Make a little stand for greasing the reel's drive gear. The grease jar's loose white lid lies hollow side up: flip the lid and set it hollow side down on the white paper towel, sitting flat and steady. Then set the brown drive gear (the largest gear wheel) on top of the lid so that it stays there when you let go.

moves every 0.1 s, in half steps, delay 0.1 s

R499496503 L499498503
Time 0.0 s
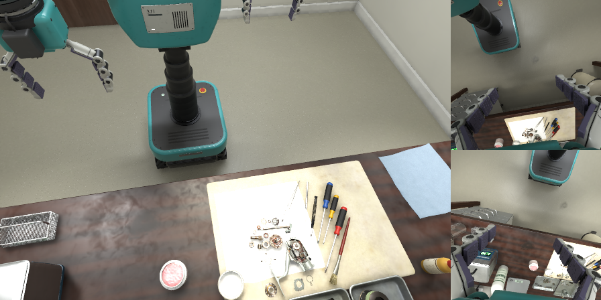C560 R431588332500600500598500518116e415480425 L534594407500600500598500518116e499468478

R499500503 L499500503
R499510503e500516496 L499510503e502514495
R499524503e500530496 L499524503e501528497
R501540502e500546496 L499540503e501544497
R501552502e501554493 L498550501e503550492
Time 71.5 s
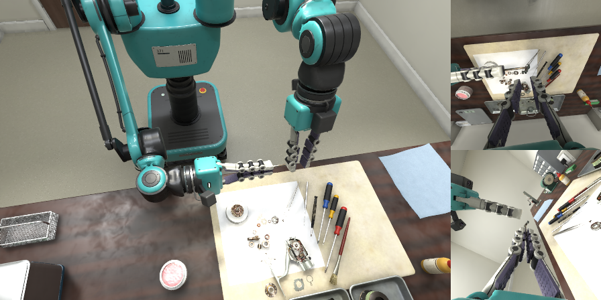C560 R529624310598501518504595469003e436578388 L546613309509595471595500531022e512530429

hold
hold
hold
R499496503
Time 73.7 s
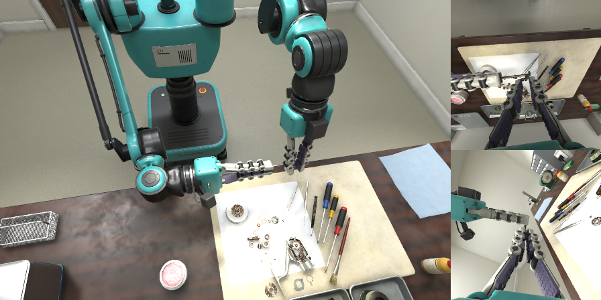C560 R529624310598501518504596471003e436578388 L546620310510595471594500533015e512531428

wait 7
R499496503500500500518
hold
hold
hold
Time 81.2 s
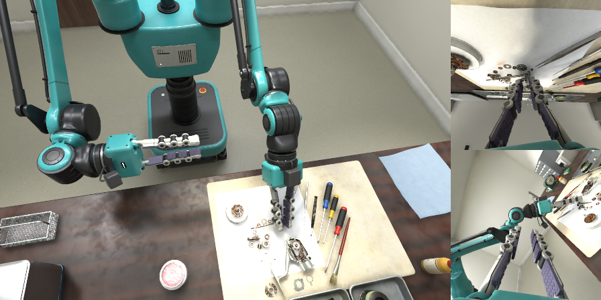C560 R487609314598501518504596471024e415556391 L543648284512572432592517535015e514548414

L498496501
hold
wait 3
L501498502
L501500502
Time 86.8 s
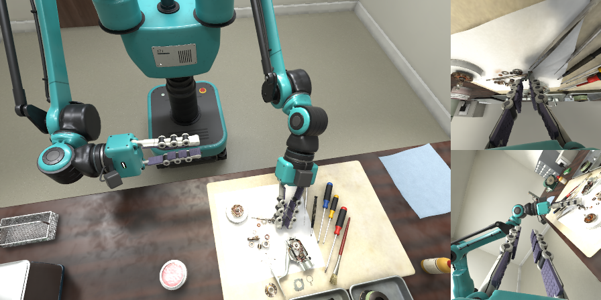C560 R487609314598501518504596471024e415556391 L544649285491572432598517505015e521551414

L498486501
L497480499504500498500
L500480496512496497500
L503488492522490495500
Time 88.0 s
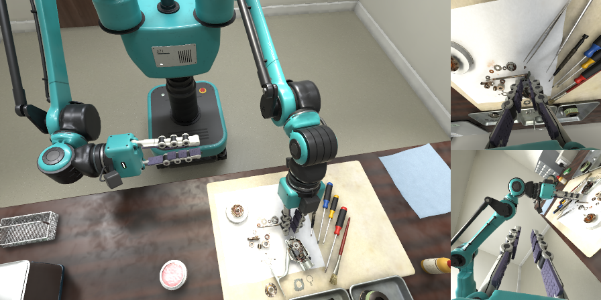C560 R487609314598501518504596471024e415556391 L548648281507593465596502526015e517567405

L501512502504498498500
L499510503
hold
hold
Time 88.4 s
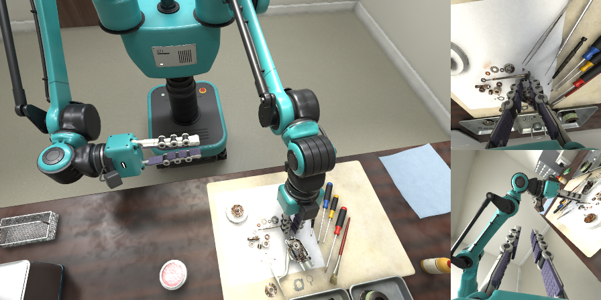C560 R487609314598501518504596471024e415556391 L548651281510595470596499529015e516573403

hold
hold
hold
hold
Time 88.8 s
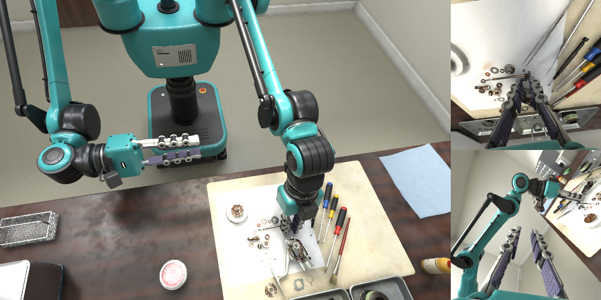C560 R487609314598501518504596471024e415556391 L548651281510595470596499529015e516574403

hold
L499496503500500500510
hold
hold
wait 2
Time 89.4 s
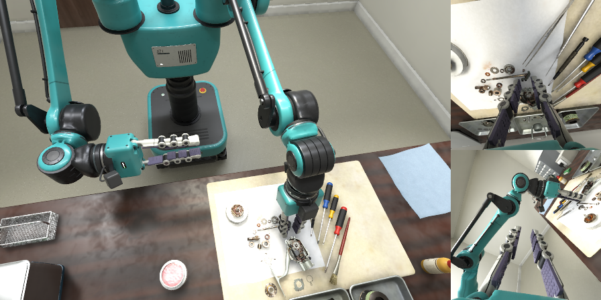C560 R487609314598501518504596471024e415556391 L548651281510595470596499529025e516574403

hold
hold
hold
L499490503
L499480503
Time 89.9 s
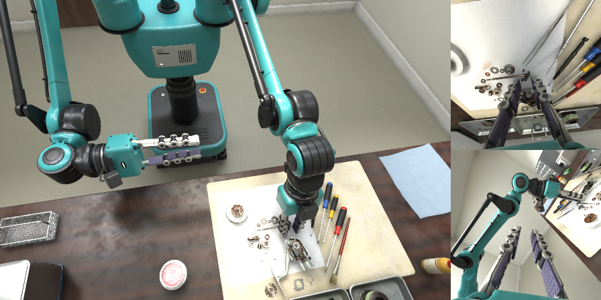C560 R487609314598501518504596471024e415556391 L548651281510595470596499529025e516574403

L501458506
L500430511
L508412529
L517404556
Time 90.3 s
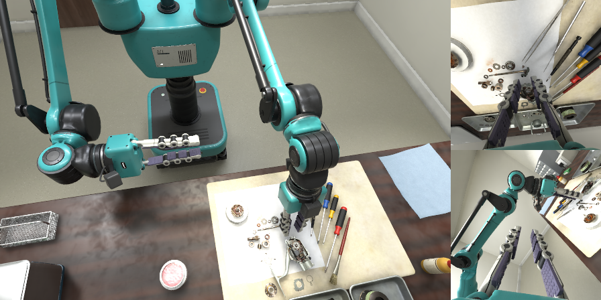C560 R487609314598501518504596471024e415556391 L548643282510595470596499529025e516567405

L529408583
L537414602
L542418610
L542422610
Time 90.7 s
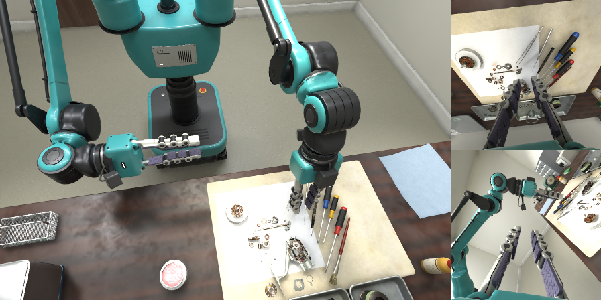C560 R487609314598501518504596471024e415556391 L552630293510595470596499529025e517549414

L538430601
L530442581
L522460556
hold
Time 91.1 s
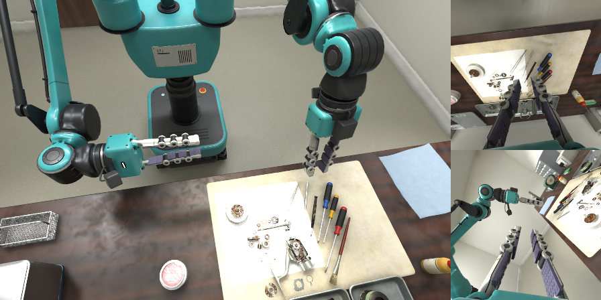C560 R487609314598501518504596471024e415556391 L559618311510595470596499529025e517532428

hold
hold
L499496503
hold
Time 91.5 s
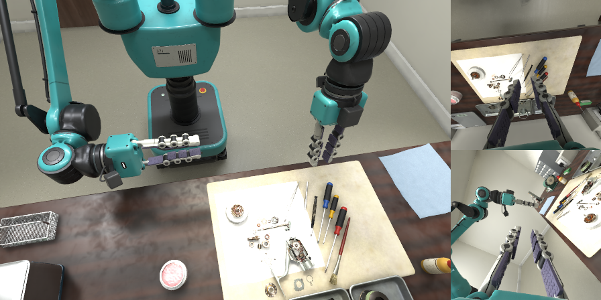C560 R487609314598501518504596471024e415556391 L560615314510595470596499529025e517530431

hold
hold
hold
hold
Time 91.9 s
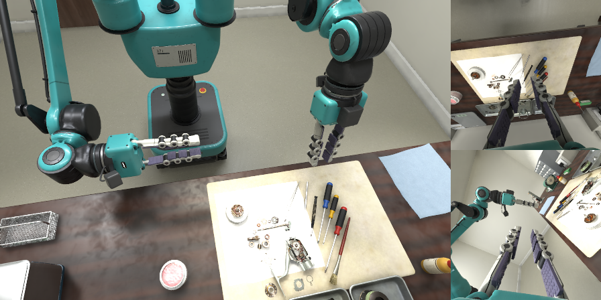C560 R487609314598501518504596471024e415556391 L560615314510595470596499529025e517530431

hold
hold
hold
hold
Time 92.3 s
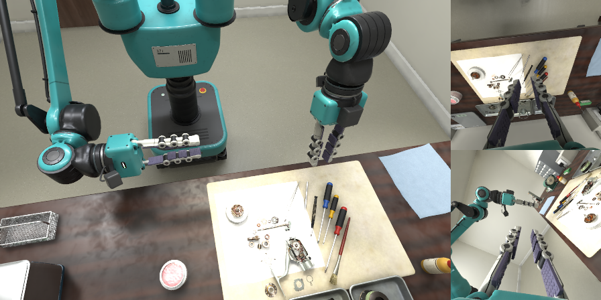C560 R487609314598501518504596471024e415556391 L560615314510595470596499529025e517530431

done
